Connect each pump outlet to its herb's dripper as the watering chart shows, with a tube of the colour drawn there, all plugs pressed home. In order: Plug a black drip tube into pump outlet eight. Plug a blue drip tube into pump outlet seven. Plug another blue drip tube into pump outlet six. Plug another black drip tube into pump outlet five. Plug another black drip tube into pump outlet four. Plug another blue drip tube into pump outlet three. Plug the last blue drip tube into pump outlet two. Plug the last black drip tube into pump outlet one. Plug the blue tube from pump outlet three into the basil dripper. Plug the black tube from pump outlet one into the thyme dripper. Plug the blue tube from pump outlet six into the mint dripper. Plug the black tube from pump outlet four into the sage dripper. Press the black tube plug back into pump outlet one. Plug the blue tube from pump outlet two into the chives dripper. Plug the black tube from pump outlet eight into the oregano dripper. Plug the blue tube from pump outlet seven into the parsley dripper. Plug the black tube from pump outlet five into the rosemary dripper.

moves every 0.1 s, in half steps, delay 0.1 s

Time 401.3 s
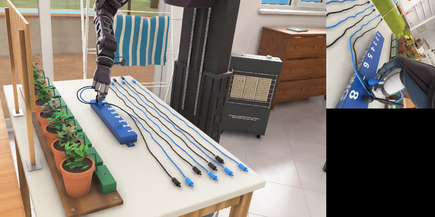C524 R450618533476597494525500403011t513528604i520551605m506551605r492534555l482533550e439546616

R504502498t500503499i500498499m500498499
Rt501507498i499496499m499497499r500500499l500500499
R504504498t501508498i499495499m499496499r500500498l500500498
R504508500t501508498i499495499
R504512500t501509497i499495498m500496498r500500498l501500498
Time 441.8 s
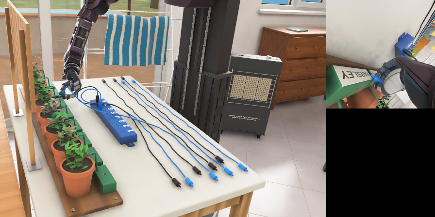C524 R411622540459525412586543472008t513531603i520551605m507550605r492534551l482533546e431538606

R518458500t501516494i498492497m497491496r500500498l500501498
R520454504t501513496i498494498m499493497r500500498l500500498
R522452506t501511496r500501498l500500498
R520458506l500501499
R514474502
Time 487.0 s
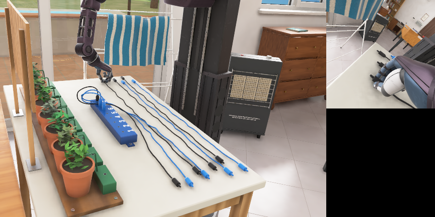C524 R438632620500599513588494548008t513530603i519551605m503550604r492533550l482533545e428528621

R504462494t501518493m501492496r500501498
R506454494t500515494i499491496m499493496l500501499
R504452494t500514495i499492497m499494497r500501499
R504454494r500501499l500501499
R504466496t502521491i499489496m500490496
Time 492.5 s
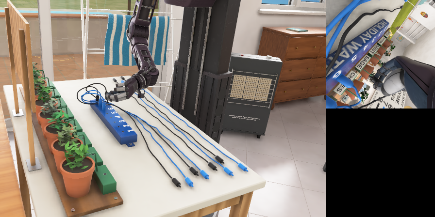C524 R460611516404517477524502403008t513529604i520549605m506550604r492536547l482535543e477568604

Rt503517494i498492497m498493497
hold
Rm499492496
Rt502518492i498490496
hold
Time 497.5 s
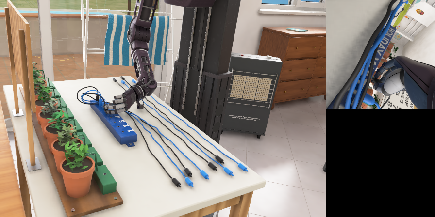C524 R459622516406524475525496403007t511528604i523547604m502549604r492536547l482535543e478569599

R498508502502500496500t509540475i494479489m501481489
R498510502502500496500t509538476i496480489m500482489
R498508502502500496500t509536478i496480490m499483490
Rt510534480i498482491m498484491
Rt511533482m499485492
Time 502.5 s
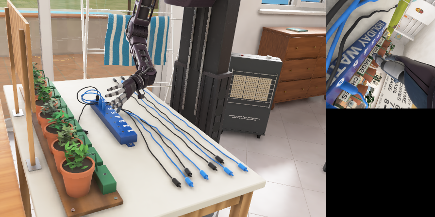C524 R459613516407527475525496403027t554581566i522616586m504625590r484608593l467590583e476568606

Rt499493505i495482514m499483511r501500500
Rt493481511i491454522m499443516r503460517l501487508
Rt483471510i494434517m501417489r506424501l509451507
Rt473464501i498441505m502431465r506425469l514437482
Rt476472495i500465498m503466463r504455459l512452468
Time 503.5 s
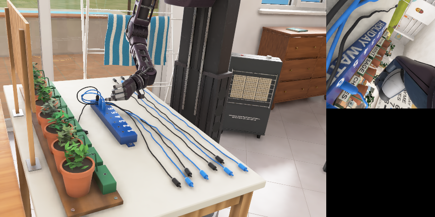C524 R459613516407527475525496403000t520538570i514542605m505536564r492533558l481532551e476568606

R490456472508500494500t498499499r500501498
R480454448514498486500t499500499e476496476
R477462430520496480500t499500499e468494454
R479474426524494476500e464492442
R481486432524494472500e463488438
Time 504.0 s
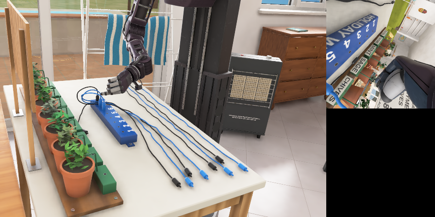C524 R456604507410537477526502403000t518537568i514541605m505537562r492534555l482532551e472567602

R480494440522492470500
R478500446518490468500
R474506450514490466500
R472518454510488466500
R470532460506486464500
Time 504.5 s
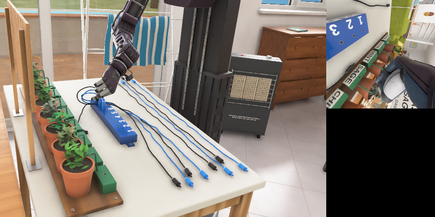C524 R450604491426564479536511407000t517537568i514541605m505537562r492534555l482532551e459561585

R470552472502484466500
R474574486500484468500
R480582496498488474500
R486572498498492482500
R492554498
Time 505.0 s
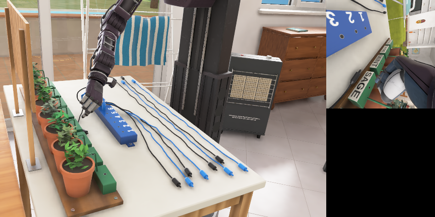C524 R444619486447580473548502412000t517537568i514541605m505537562r492534555l482532551e453556579

R496538498
R498522500
R498512500
hold
hold
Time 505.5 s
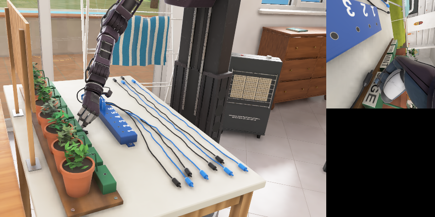C524 R443627485450582471550500413000t517537568i515539604m505537562r492534555l482532551e455555573

hold
R498510500i500502501
R498518500
R498520498
R500516500i499503501
R506514504
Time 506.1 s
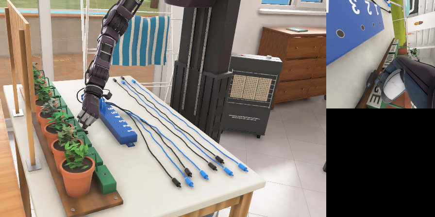C524 R443630485450582471550499413000t517537568i515538604m505537562r492534555l482532551e456555571

R512518512
R518516518i499504501
R522508518
R528502520i500499500
R528500520i500501500
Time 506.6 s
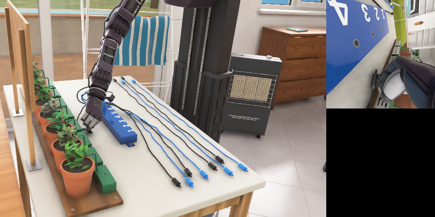C524 R446632488450582472549500413000t517537568i514540604m505537562r492534555l482532551e459559576

R526498520i500501500
R524498518
R514490510
R504478502
R502452498
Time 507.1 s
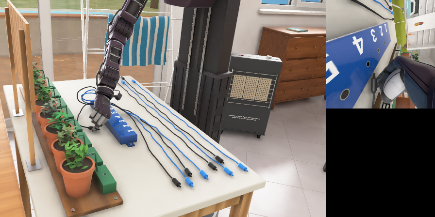C524 R451632493450582472549500413000t517537568i515541604m505537562r492534555l482532551e461561582

R508428502
R528416516
R548422526
R540450522
hold
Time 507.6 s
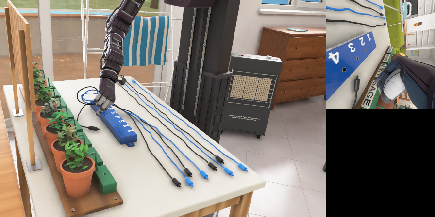C524 R456615495450582472550500413000t517537568i515541604m505537562r492534555l482532551e457561591

R504498500
hold
hold
Rt500500502i500502501m500500501
Rt499499515i499514504m500500510
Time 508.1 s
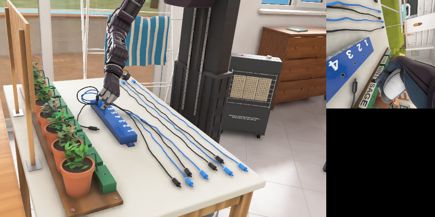C524 R458613496450582472549500413000t517537568i515541604m505537562r492534555l482532551e457561592

Rt497484532i501531503m499509527
Rt496465534i502541500m499533539
Rt496456520i504535496m500550531
Rt498467506i505520496m501540515l501500500
Rm501524502
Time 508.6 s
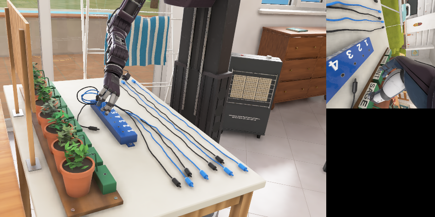C524 R458613496450582472549500413073t513497605i517585606m504580606r492534555l482532551e457561592

Rt500493499m501510500
hold
hold
hold
R494504498500506494500t500511501i500488501m500488500
R488508498502512488500
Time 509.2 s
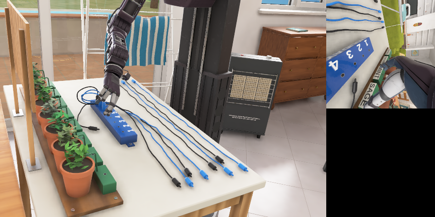C524 R458613496450582472549500413081t513490603i520588605m505590606r492534555l482532551e457561592

R482510498502516482500t500514501i500489500m500489500
R480510498502520478500t500511500i500492499m500489500
R480510498502524474500t500511500i500490500m500488500
R482510498502526470500t500512500i500489500m500488500
R484508498502526470500t500511500i500488500m500488500
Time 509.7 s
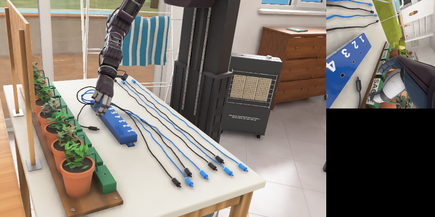C524 R454615496460590479536494407051t513508605i519570605m505571606r492534555l482532551e457561591

R486506498502524472500t500510500i500488500m500487500
R488506498502524472500t500509500i500494500m500494500
R486506500502526470500t500503500i500495500m500495500
R486506498502526470500t500501500i500498500
R486506498504524472500t500508498i500494499m500494498r500500499l500501499
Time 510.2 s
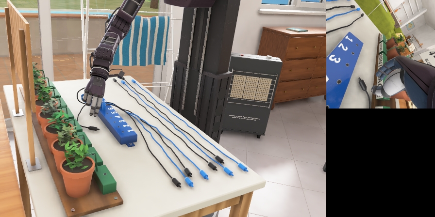C524 R450618497484598488509490401022t513522605i519556606m505556606r492534555l482532551e457561589

R484508498504524472500t500501499i500499499m500499499r499500500
R482510500502524472500t500501500i500501500r500500501
R482510500502522474500r500500501
R482512500502518478500
R480514500502512486500
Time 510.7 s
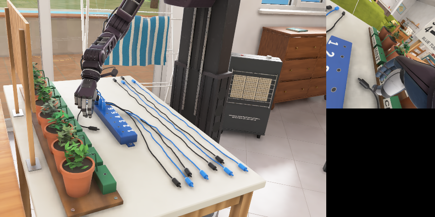C524 R446620497506599492487493401019t513524604i520555605m505555605r492534556l482533550e456560586

R478514500502506492500l500499500
R486508500
hold
hold
hold
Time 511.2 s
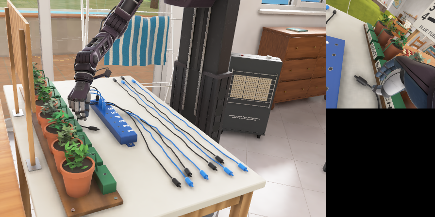C524 R443622497511599493483495402019t513524605i520555605m505555605r492534556l482532550e455559584

hold
R516508498
R528516494
R538526492
R538532494498502500500
R528534496
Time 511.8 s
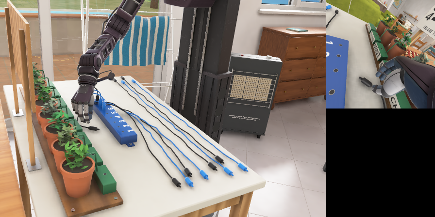C524 R447625496511599493483495402019t513524605i520555605m505555605r492534556l482532550e458560583

R512532498
R504526498
R502518498
R502508498
hold
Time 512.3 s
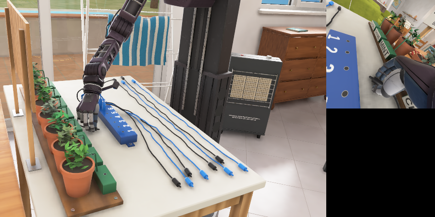C524 R450632495511599491482493402020t513523605i520555605m505555605r492534556l482532550e461561580

hold
Rt500505500i500495500m500496500
hold
Rt500506499i500497499m500498500r500500499
Rt502521493i499491497m499492497r500500498l500501499
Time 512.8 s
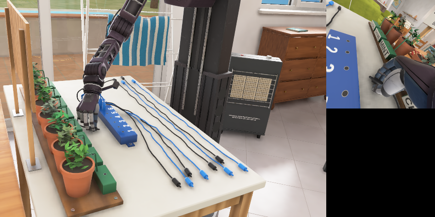C524 R450632495511599492482494402015t513524605i520551606m505551605r492534556l482532550e461561580

Rt504534484i498485493m499486493r500500497l501500498
Rt504534482i497483493m499484492l501501498
Rt504532483i497482492r500500498l501501498
Rt504529485i498483493r500500498l501500498
Rt503527487i499483493m502487493r500500498l500500498
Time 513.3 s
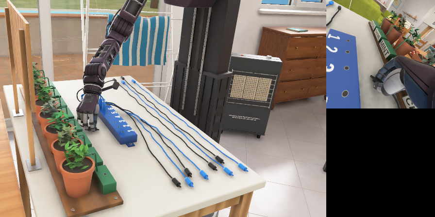C524 R450632495511599491482493402008t513530604i520550605m502550604r492534553l482534547e461561580

R502498502t502523490i497488495m502490495r500500498l500500498
R500490502t501518493i496491496m502492496r500500498l500500498
R498478502t500513496i497493498m500495498r500500498
R498466500t499505498i498497499m500498499r500500498l500500498
R496458502t500504499m500499499r500501498l500501499
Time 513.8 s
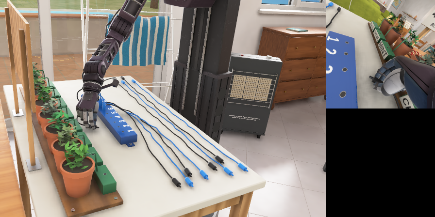C524 R450630495511599492482494402009t513528604i520550605m505551605r492534549l482533544e461561581

R494452502t500504499i499497499m500498499r500501499
R496454500t501507498i499495498m500496498r500502500
R498460500t501513496i499493498m500494498
R500474500t502516494i499492497m500493497r499501499
R500490500t502518494i499491497
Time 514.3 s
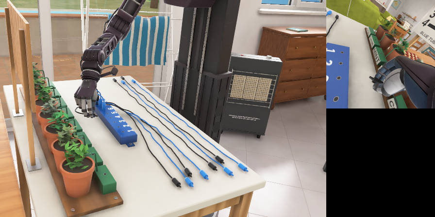C524 R448619496511599491482494402010t512528604i519549605m505550604r492536548l482534544e458561586

Rt502517494m499493497l500501499
Rt502516495r500501499
Rt502514495i499492497
Rt502513496m500494498
Rt502512496i499493498
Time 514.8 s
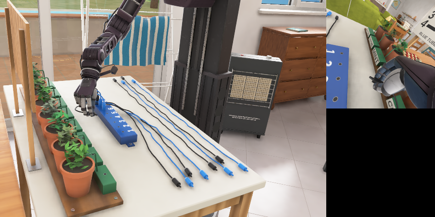C524 R448618496511599491482494402009t513528604i520549605m505550605r491536547l482535543e458561586

Rt501511497i498494498m500495498
Rt501510497m500496498
Rt501508497i499495498
R502492500500498504500t501512496i499493498m500495498
R504470500498498510500t502520492i499490496m499491496r500499501l500500501
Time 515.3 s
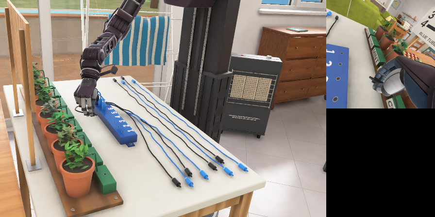C524 R448618496511599491482494402010t513527604i519549605m505550605r491536547l482535543e458561586

R506446502498496520500t504528487i498486494m499488494
R508426502494496528500
R510420504494494536500t504530485i497485493m499487493r500501499
R510428504494494538500t505533483i497483492m499485492l500500499
R512436502494494538500t505534481i497482491m499484491
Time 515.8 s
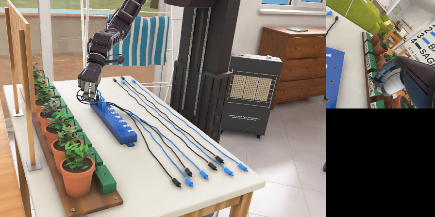C524 R449603497490599488488486402008t513529604i519549605m505550604r492536548l481535543e458562591

R512446502494494538500t505532483
R512450504494494538500t505529485i494487493m498487493e506502512
R512456508496496540500t505525488i498488495m497489495
R514458512496496540500t504524489i500489495m498491496
R514462514498496540500t503525489i500487495
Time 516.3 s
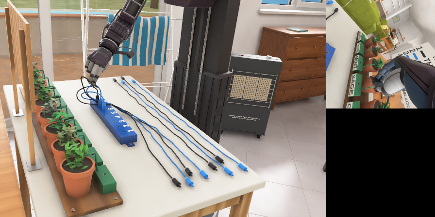C524 R450590498459589482498479402008t513529604i518549605m505549604r492536547l481535543e461563594

R516466518498496538500t502524489
R520472522500496538500t502523490i498487495
R522478528500496540500t502522491i497488495m499492496
R524490532500496540500t502521491i497489495
R526502536502496540500t502520492i497489496
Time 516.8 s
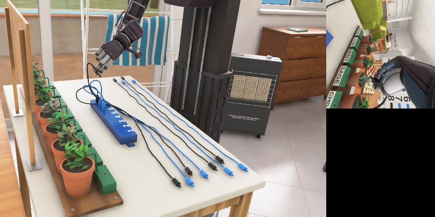C524 R453582504432570479509479403008t514528604i520549605m505549604r492536547l481535543e465565599

R528516538504496538500t502521491
R526532536504496540500t502524490i498487495m500491496
R520548530504496540500t502524489i499486494m500491495e522504530
R518562524506496540500e518504520
R514578520506496538500t502523490i499487494
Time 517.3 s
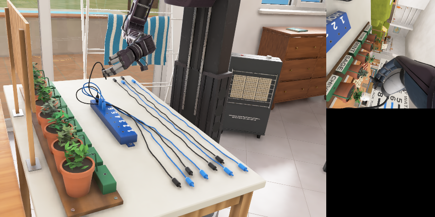C524 R459590513412541477519488403008t513529604i520549605m506549604r492536547l481535543e472567609

R512588514506494534500
R508588510506494528500
R506578506504496520500
R504560502502498512500
R502542500t503524489m498489495
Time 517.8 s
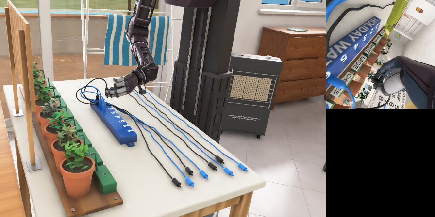C524 R460609516406522475525496403008t513529604i521548604m506550604r492536547l481535543e477568606

R500522500
hold
Rt504525489
Ri496487494
Rt505526488
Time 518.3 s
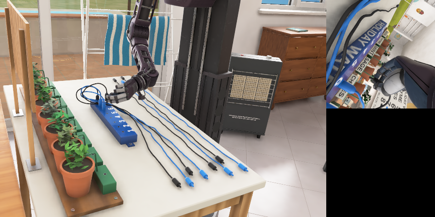C524 R460612516406522475525496403008t512529604i521548604m505550604r492536547l481535543e477569605

R504504504
R506508512t505527487m500488494
R508512524t505528486i499485494
R510514532500500502500t504529486
R510520536500500504500t504528486
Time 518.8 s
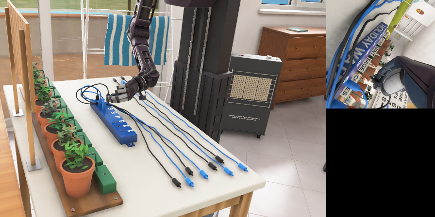C524 R461614520406521475525496403008t513529604i519549605m505549604r492536547l481535543e478568608

R510526536t503527487
R504530524498500504500t503525488i498486494m500490495
R496530510t503524489i498487494m500491495
R490526498t502523490i498488495m499491496
R486518494t502522491m499492496
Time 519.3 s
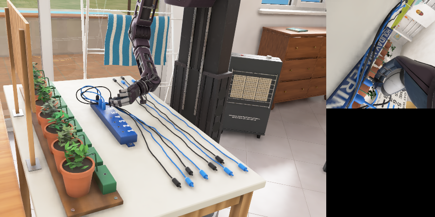C524 R462620526405519475525496403008t513529604i520548605m506549604r492536547l481535543e479568609

R486508496i498489495
R490504496t503521491
R492500496
R494500496t503522491m499491496
R492500496t504524489i497488495m499490495
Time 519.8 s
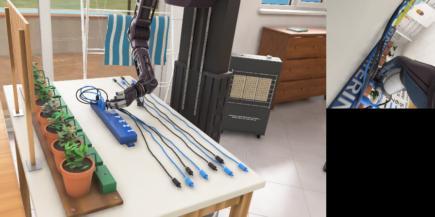C524 R459622525405519475525496403008t513528604i520548604m506550604r492536547l481535543e478569607

Rt504525489
hold
R496500498t504526489i498487495m498489495
Rt505526488
hold
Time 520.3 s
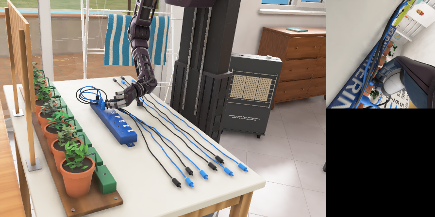C524 R459622525405519475525496403008t512529604i519549605m505549604r492536547l481535543e478568607

hold
R496500498504500490500
R494498496506500480500t504525489
R494498496504500484500
Rt504524490m500490495
